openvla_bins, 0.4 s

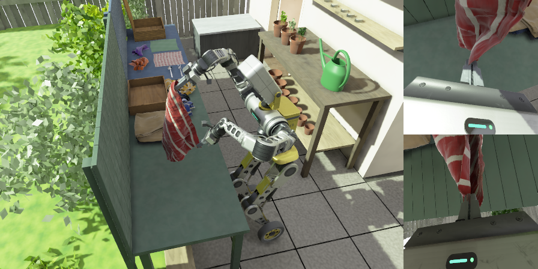R -119 -228 1378, -76 57 33, 20 68 -70, 2. L -13 55 1555, -66 50 56, 27 -55 79, 2. Base. Camera 2112, -3 -75 -66

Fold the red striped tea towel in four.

130 121 154 143 106 89 0 135 128 103 114 151 126 0 128 128 128
